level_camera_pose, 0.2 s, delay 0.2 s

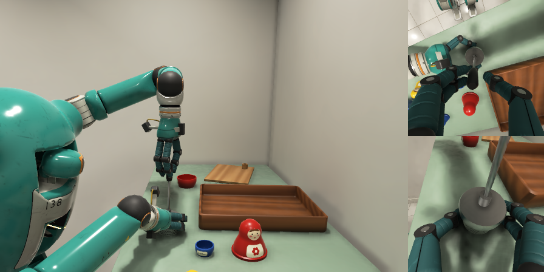R -102 381 760, 18 53 83, 98 -13 -13, 54, tips 0 -28 145, 12 48 147, -12 39 147. L -91 219 765, 0 100 0, 35 0 94, 24, tips 0 21 146, 12 -20 146, -12 -20 147. Base. Camera 404, 0 16 99, 100 -2 0
R475595440518553583598487487054t500500500i500500500m500500500 L477555441500600500535500594024t500500500i500500500m500500500 B500500500

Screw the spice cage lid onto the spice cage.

R475595440518553583598487487039t500519494m500474494 L477555441500600500540500592007t500491500i500509500m500510500
